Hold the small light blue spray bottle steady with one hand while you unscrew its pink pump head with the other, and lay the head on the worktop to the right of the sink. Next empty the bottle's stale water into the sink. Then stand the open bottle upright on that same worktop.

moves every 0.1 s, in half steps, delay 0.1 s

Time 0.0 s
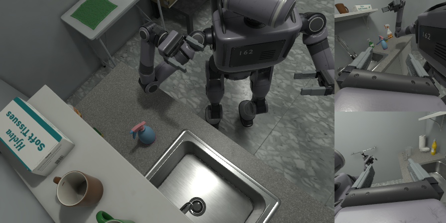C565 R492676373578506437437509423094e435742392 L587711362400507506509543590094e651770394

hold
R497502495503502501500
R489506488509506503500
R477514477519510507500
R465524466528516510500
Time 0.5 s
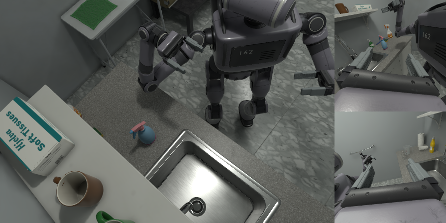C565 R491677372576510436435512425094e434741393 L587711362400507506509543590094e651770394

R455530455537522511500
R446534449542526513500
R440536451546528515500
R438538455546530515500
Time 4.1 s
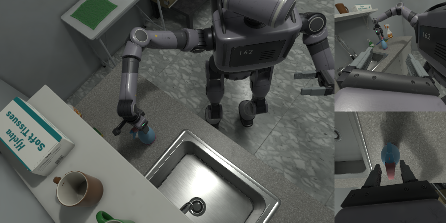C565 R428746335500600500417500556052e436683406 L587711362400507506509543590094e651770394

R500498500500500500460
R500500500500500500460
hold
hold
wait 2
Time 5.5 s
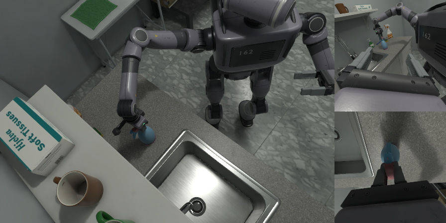C565 R428746335500600500417500556021e436683407 L587711362400507506509543590094e651770394

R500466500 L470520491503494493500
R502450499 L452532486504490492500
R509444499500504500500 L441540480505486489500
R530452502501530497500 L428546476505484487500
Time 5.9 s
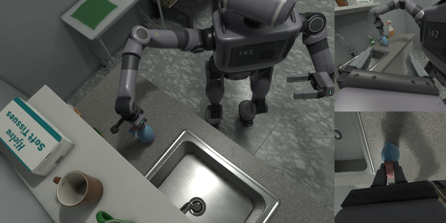C565 R428738335500600500417500556023e437681407 L580716360401511501506541591094e649771394

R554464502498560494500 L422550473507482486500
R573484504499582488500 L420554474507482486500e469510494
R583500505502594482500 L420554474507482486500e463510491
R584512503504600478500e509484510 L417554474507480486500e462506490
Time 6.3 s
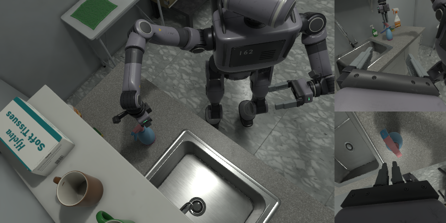C565 R440732336506600498450504586000e441675408 L564726355403521490498537593094e645773394

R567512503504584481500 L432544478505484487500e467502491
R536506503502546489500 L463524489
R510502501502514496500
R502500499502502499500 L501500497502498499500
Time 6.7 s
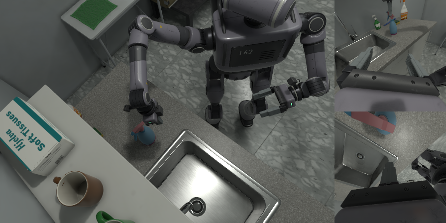C565 R451734336516599495495506600000e443672411 L553734352406528483493534594094e638774392

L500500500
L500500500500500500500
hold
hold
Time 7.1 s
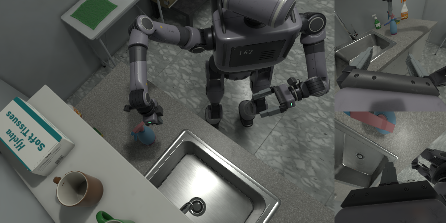C565 R451734336516599496496505600000e443672410 L553734352406529482493534594094e638774392

R500498500500498500540
R497482499498484501540
R493466500495468503540
R476460500492448506540
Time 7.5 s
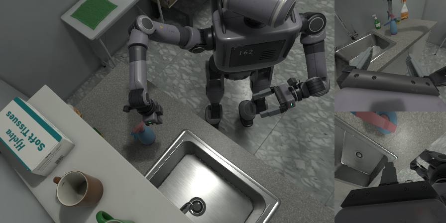C565 R451732336515599496488506599000e443672410 L553734351406529482493534594094e638774392

R457464500494432509540
R438478498495420513500
R430492499496416515500
R428500500497418514500
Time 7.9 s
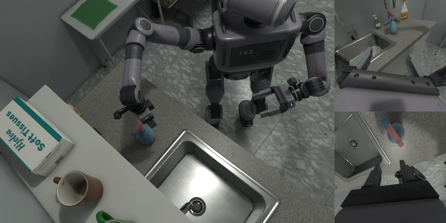C565 R443725336511599497448508585052e441674410 L553734351406529482493534594094e638774392

R432500500499426513500
R444500499501442512500
R458500499501460509500
R476500500501480504500
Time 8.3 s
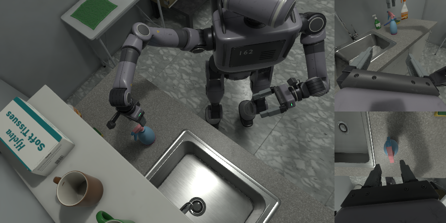C565 R428725336501600500411501545052e439678407 L553734351406529482493534594094e638774392

hold
hold
hold
R506526494500498500500
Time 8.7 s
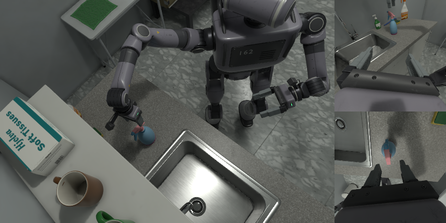C565 R426725336500600500408500540052e439678407 L553734351406529482493534594094e638774392

R509552489
R507576493
R503582498
R501570502
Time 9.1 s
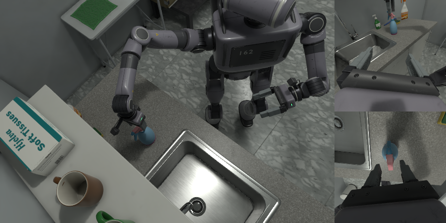C565 R428737335500600500408500539052e438681406 L553734351406529482493534594094e638774392

R500546500
R500522500
R500508500
hold
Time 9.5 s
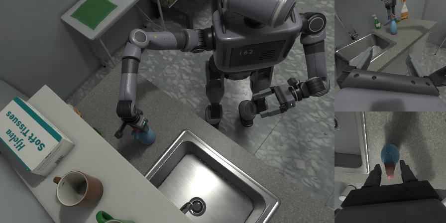C565 R428745335500600500408500539052e435684406 L553734351406529482493534594094e638774392

R500500500500500500460
R500500500500500500460
R500500500500500500460
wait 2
R502500499500500500471
